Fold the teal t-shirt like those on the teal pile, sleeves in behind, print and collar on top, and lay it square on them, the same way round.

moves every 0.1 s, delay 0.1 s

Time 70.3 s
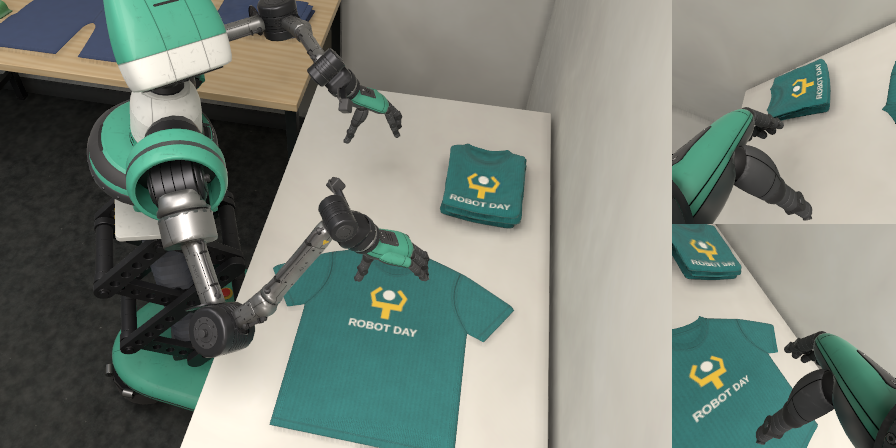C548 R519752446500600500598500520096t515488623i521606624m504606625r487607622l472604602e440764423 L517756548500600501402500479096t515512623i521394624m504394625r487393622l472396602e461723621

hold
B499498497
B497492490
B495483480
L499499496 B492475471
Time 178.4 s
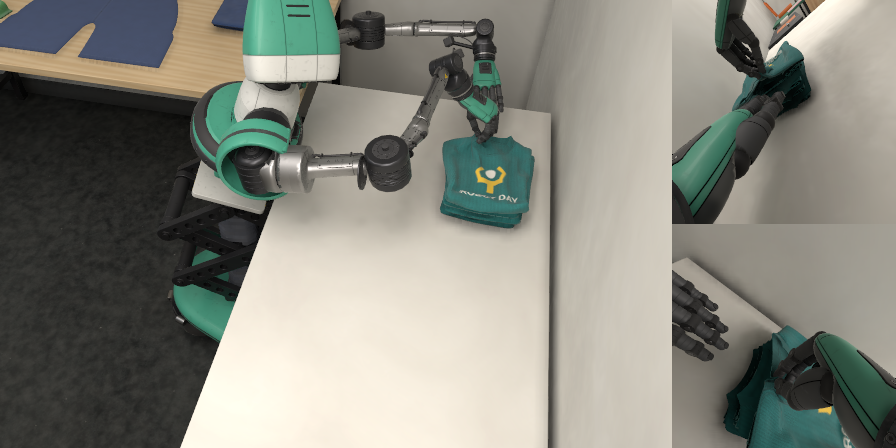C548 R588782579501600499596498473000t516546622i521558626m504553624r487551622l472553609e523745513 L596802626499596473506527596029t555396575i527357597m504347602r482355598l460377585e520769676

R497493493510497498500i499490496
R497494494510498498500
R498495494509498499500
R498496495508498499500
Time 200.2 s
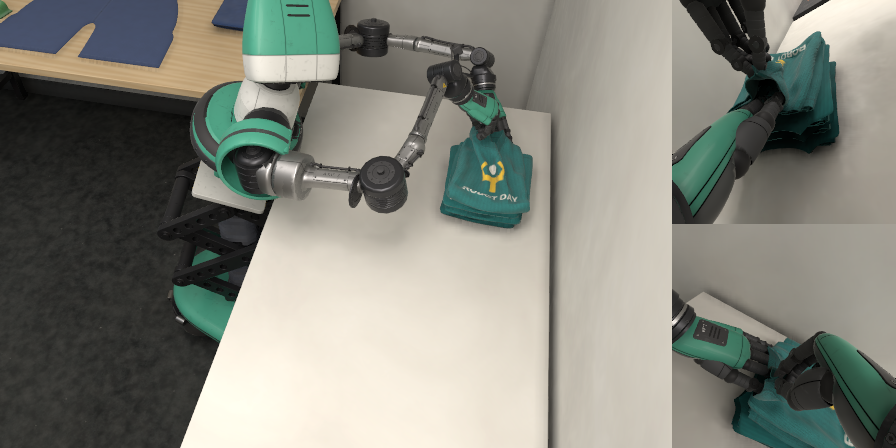C548 R587775578505598520597500477000t516546622i521558626m504552624r487550622l472552609e520748500 L592804594490597478476519595029t555396575i527356597m505348603r483355598l460377585e523772671

L500493502m500499499
L501491503r500501501
L504491505500501500500r499499499
L507493509500502500500
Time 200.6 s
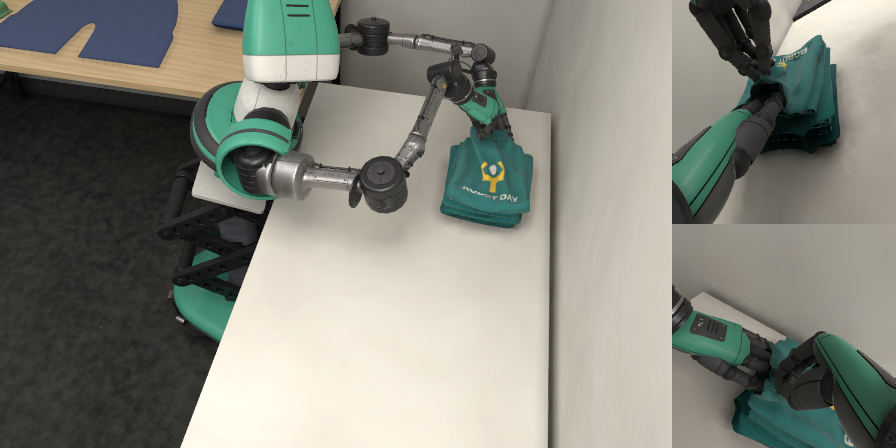C548 R587775578505598520597500477000t516546622i521558626m504552624r487550622l472552609e520748500 L593801595489597478477519595030t555396575i527356597m505347602r483357599l460377585e523771671

L510495514500502500500
L511496519501502499500
L509497525501502498500
L507497530500503499500
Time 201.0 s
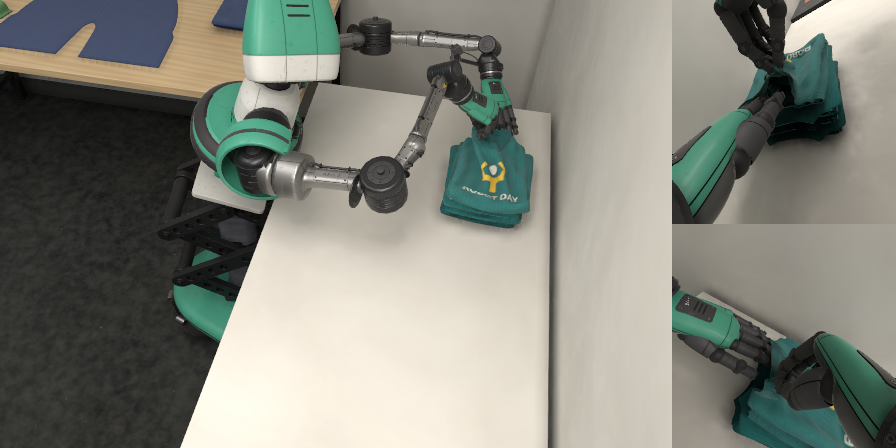C548 R587775578505598520597500477000t516546622i521558626m504552624r487550622l472552609e520748500 L597799602490597479480518596030t555396575i527356597m505347602r482355598l460377585e525769669

L505497533500502499500
L503496535501502498500
L500496536501502498500e495493511
L498495535501502498500
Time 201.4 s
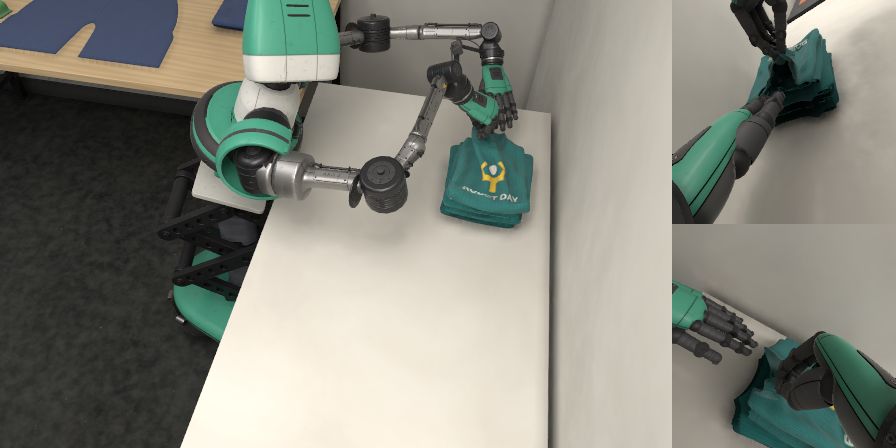C548 R587775578505598520597500477000t516546622i521558626m504552624r487550622l472552609e520748500 L599798619491598480484519597030t555396575i527356597m505347602r482355598l460377585e523767672

L497495533
L496496529
L495497524500500500500
L495497519
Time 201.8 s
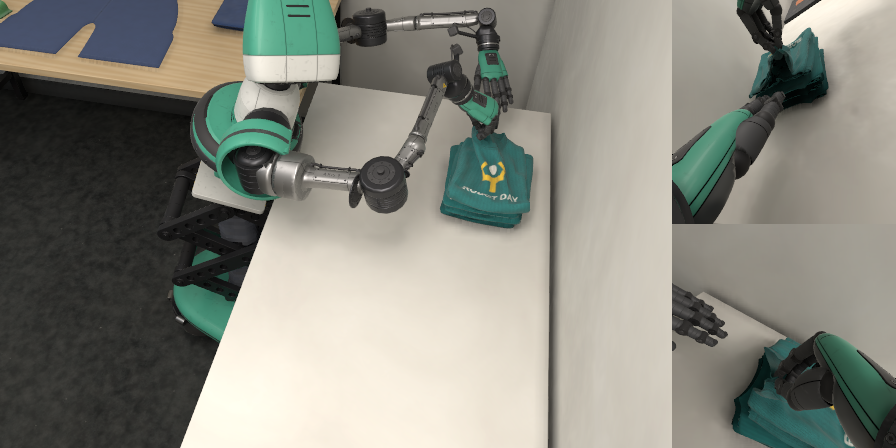C548 R587775578505598520597500477000t516546622i521558626m504552624r487550622l472552609e520748500 L598796630492598480485518597030t555396575i527356597m505347602r482355598l460377585e521766676

L497497512
hold
hold
R500500500
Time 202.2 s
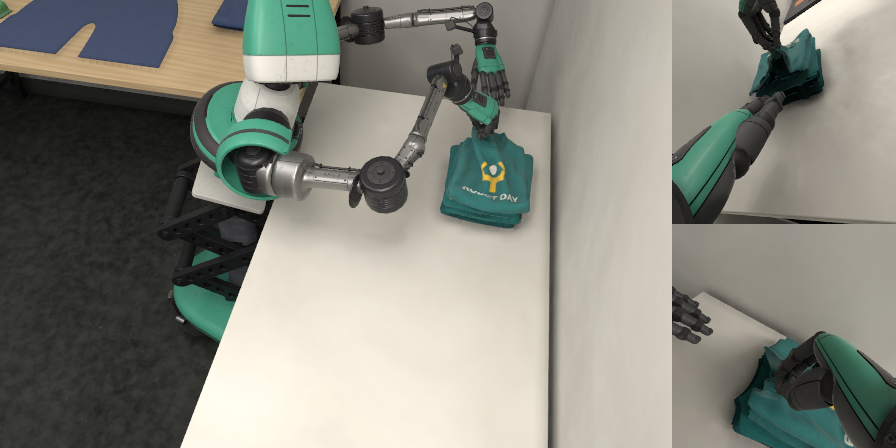C548 R587775578505598520597500477000t516546622i521558626m504552624r487550622l472552609e520748500 L597795634492598480485519597030t555396575i527356597m505347602r482355598l460377585e520766678

R503501500497501501500
R507502500495501501500
R510503501494501501500
R511505501493501502500
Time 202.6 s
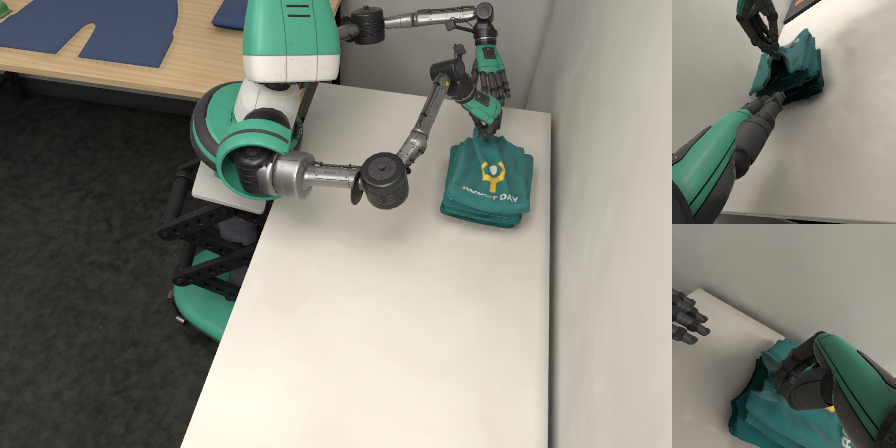C548 R589776577504599516597500476000t516546622i521558626m504552624r487550622l472552609e520747502 L597795634492598480485518597030t555396575i527356597m505347602r482355598l460377585e520766678

R510506502491502502500
R509508503491502502500
R509509503491502502500
R508510503490501502500
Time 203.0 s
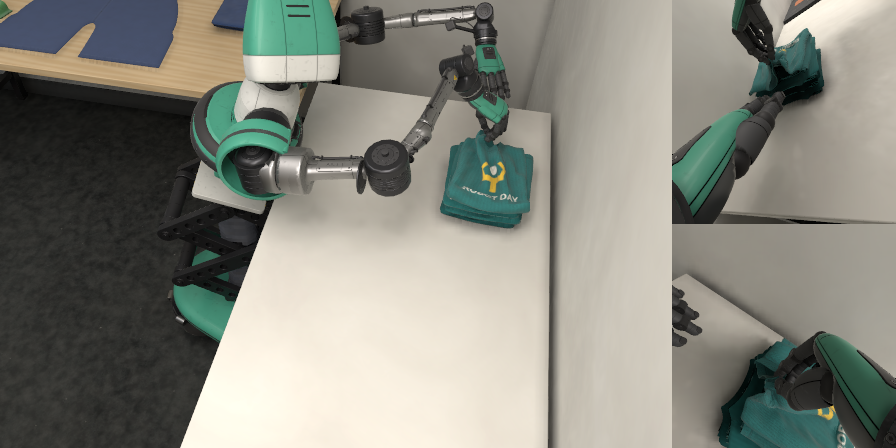C548 R593779578500600504597501474000t516546622i521558626m504552624r487550622l472552609e522746511 L597795634492598480485518597030t555396575i527356597m505347602r482355598l460377585e520766678

R506510504490501502500
R504510505491502502500
R502510505491502501500
R501509504492501501500
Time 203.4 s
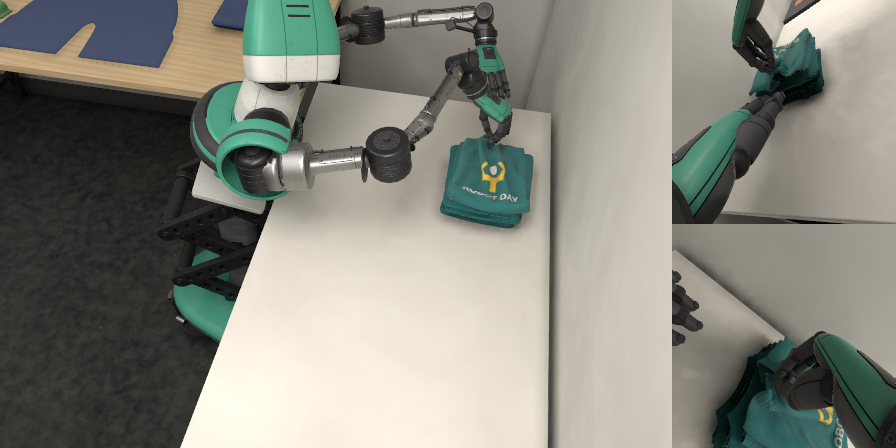C548 R595784579496599490596501471000t516546622i521558626m504552624r487550622l472552609e524746521 L597795634492598480485518597030t555396575i527356597m505347602r482355598l460377585e520766678

R500508503493501501500
R499506503495501501500
R499504502497501501500
hold
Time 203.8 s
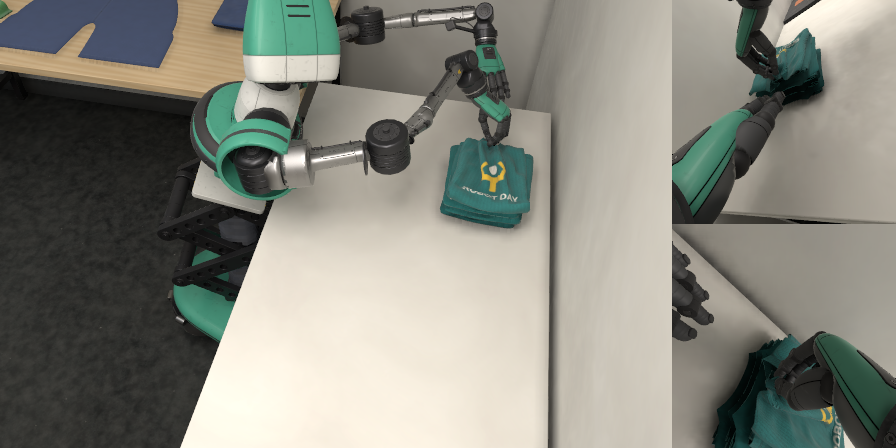C548 R595787580494598481595500470000t516546622i521558626m504552624r487550622l472552609e524746528 L597795634492598480485518597030t555396575i527356597m505347602r482355598l460377585e520766678

hold
hold
R501500502
R502500504
R503501504500499499500
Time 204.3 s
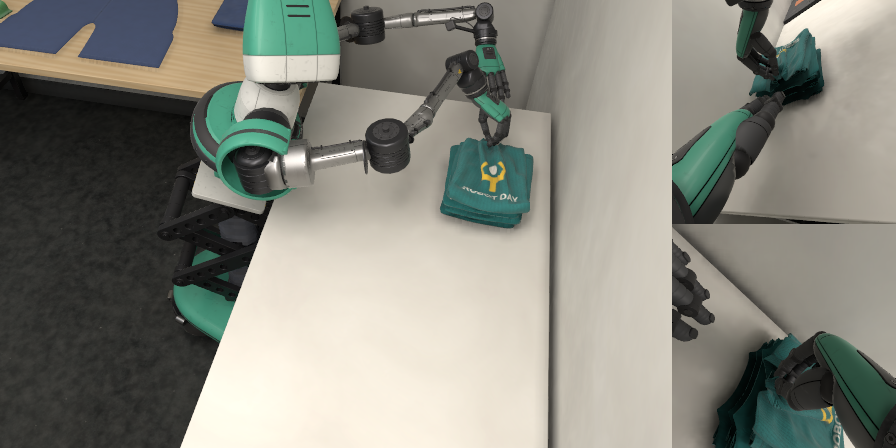C548 R596787580493598480595500470000t516546622i521558626m504552624r487550622l472552609e524747529 L597795634492598480485518597030t555396575i527356597m505347602r482355598l460377585e520766678

R503502504
R502502503
R502502503
hold
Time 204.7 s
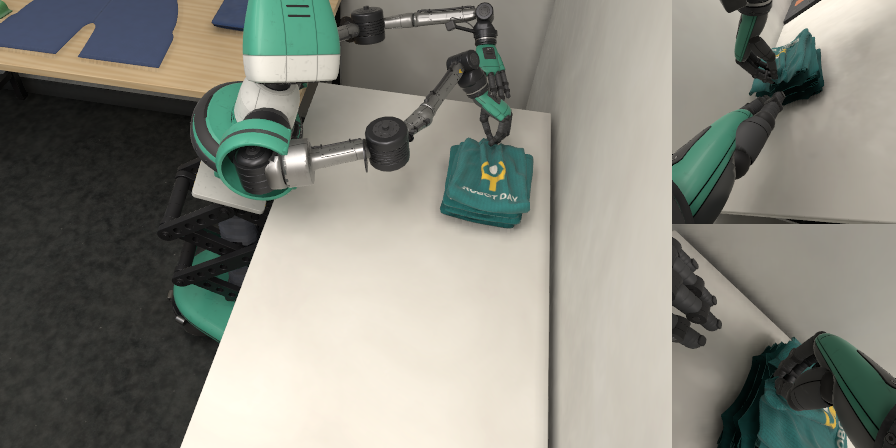C548 R597788582494598480596500470000t516546622i520558626m504552624r487550622l472552609e524747531 L597795634492598480485518597030t555396575i527356597m505347602r482355598l460377585e520766678

hold
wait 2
Lt501500500i499501501
Lt513510505i498506506m500503503
Lt523535522i497514514m499513512r501506506l501502502
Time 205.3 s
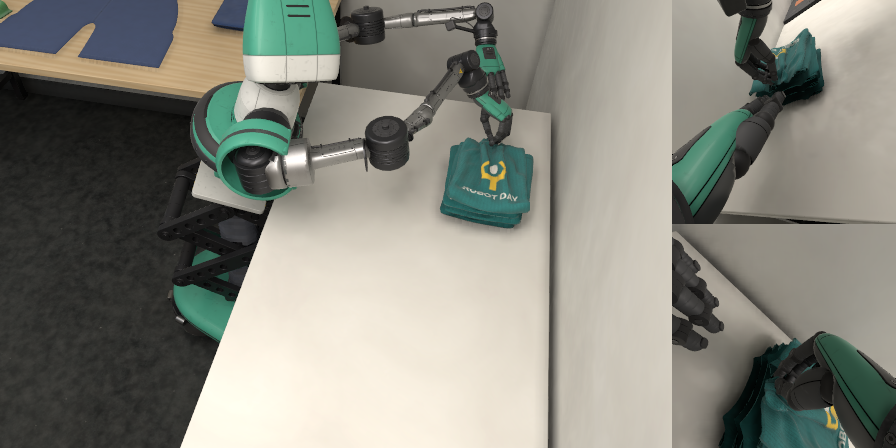C548 R597788582494598480596500470000t516546622i520558626m504552624r487550622l472552609e524747532 L597795634492598480485518597030t557397575i527357598m505347602r482355598l460377585e520766678

Lt511565539i496528522m499528519r503515513l504506507
Lt475586544i496529519m499534516r504527519l508512512
Lt445581529i497521512m500529511r504529516l509513512
Lt448552510i499511505m500517505l507509508
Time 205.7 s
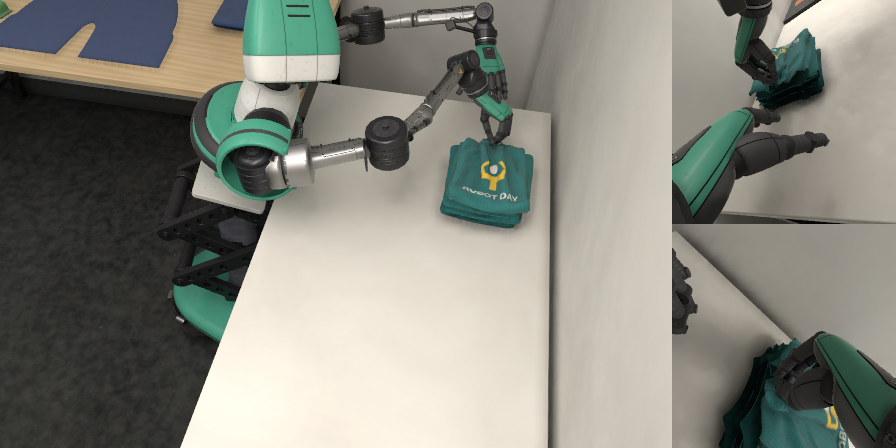C548 R597788582494598480596500470000t516546622i520558626m504552624r487550622l472552609e524747532 L597795634492598480485518597084t548486625i522389622m504384623r486382617l468388597e520766678

Lt472526498m500510502r501511504l504505504
Lt489511497i500503501l502504503
Rt501505498i500491497m500500501r500501500l500501500 Lt494497500i500504501m500506500r500506501l501505503
Rt500489504i501505502m499514504r499515504l496514503 Lt495489501i500509501m500510500r500510500l501508504
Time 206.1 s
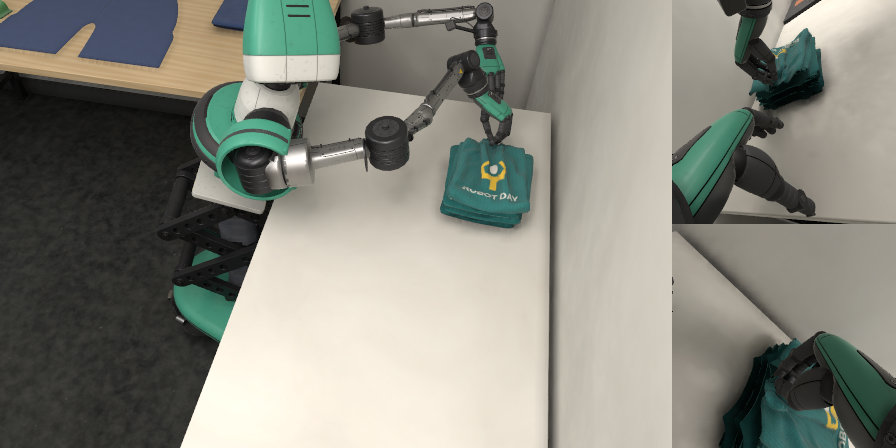C548 R597788582494598480596500470000t516546622i521558626m504552624r487550622l472552609e524747532 L597795634492598480485518597096t519511623i521395624m504393625r487393621l471395602e520766678

Rt499465505i501531502m499536504r498540504l496531501 Lt497485501i500513501m500512500r500513500l501508504
R499499500t500447502i500539500m500548501r500551499l498544495 Lt499488500i500513500m500512500r500512500
R499498500t500456498i499532498l502533493 Lt500490500i500512500m500512500r500513500l501506503
R500497500t500473496i499521496 Lt500490500i500512500m500512500r500513500l500510503
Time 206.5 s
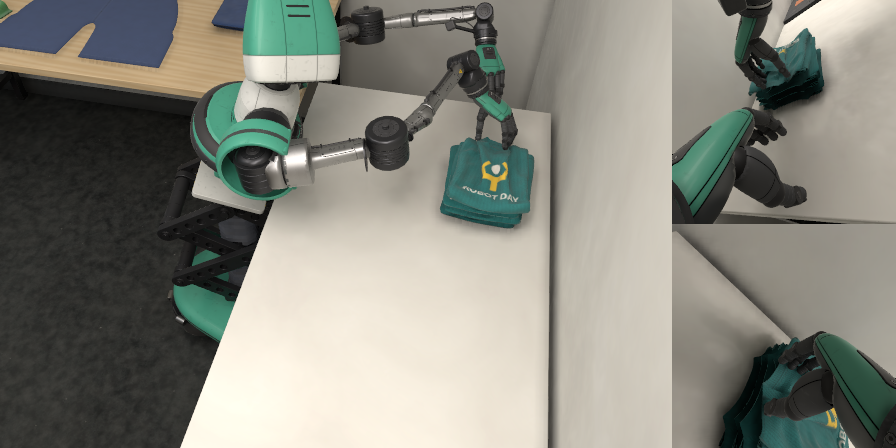C548 R597788582494598480596500470072t515505627i521591628m504594628r486595625l468590609e524747532 L597795634492598480485518597071t515495625i521410625m504408625r487408621l472403606e520766678

R500496500i500511497m500508498r501507498l503509495 Lt500488500i500513500m500512500r500512500l500514503
R500494500 Lt500490500i500512500m500512500r500512500l500509501
R500492500 Lt500491500i500512500m500512500r500512500l500509500
R499492500500499500500 Lt500491500i500512500m500512500r500512500l500511500
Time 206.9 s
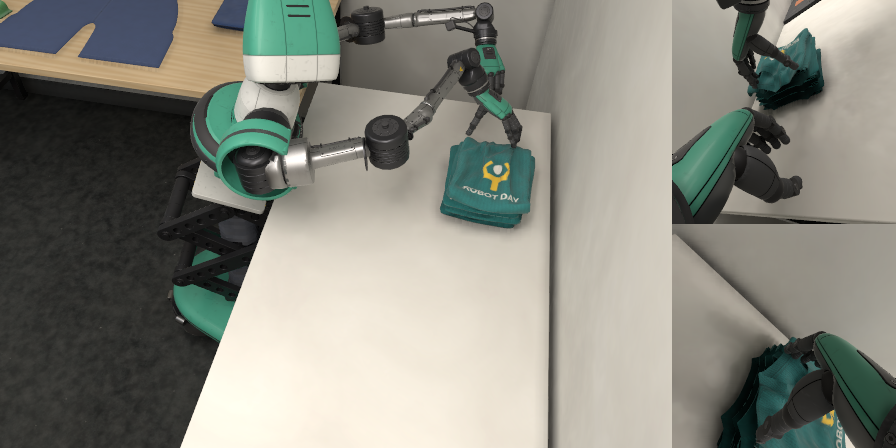C548 R597786582494598480596500470096t515488623i521605624m504606625r488606622l472601604e523747532 L597795634492598480485518597043t515482625i521426625m504423625r487424621l472417609e520766678

R499493499501499500500 Lt500490500i500505500m500510500r500505500l500512500
R498493498501499500500 L499497500501498500500t500496500i500504500m500505500r500505500l500510500
R498493497501499500500 L499494499501496500500t500498500i500501500m500501500l500505500
R497492497502499500500 L498492499501494499500t501494498i500505499m500502499l500503500
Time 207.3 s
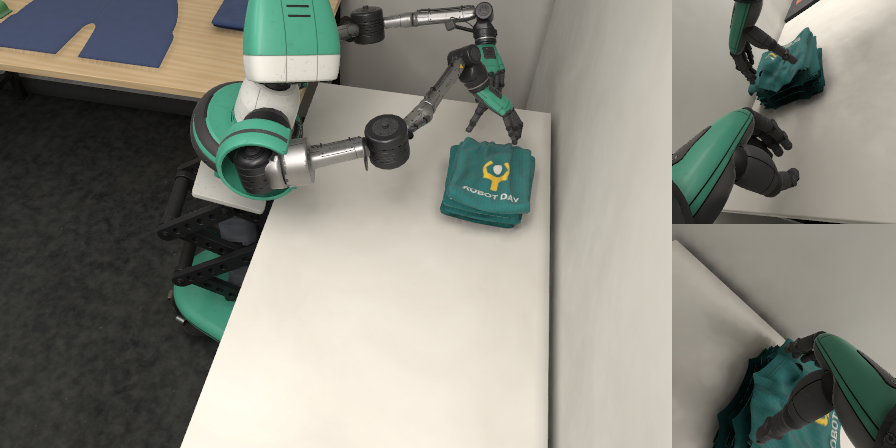C548 R597783582494598481596500472096t515488623i521606624m504606625r488607622l472601604e523746531 L597795634493598481483518597024t515473625i521434625m504434625r487433621l472431609e520766678

R496491496502498500500 L498491498501493499500t500497500i500501500m500501500
R494490493502498499500 L498490497502491500500t500495499i500502500m500502500
R493490491e499494483 L498489495502490500500t500492498i499504499m500502500
R491490488502499500500e499493481 L498489494502490499500t500501500i500499500m500501500
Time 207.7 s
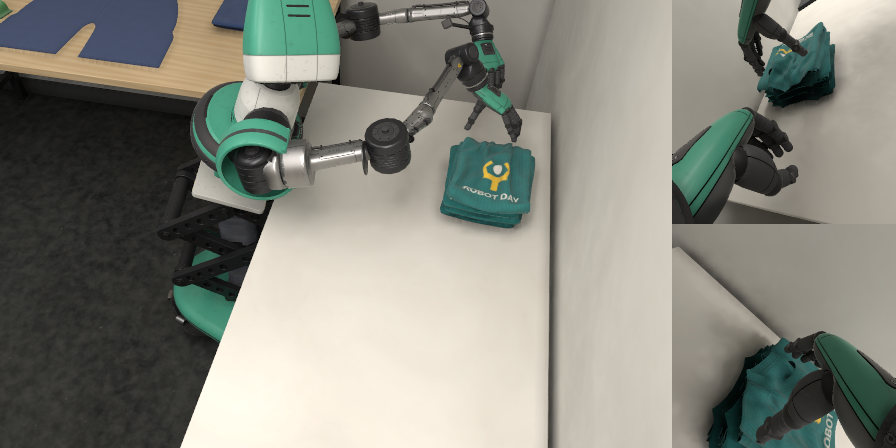C548 R595780580496599484597499474096t515488623i521606624m504606625r488607622l472601604e523744526 L597791633495598482472516595017t515468624i521437625m504436625r487435621l472433609e517765682

R490490487502498500500e498494477 L497489493502489499500m500499500
R488491484502498500500 L497489491502488499500
R486491482502498501500 L498488489503487500500
R484491479502498501500 L498488487503487500500e494491506
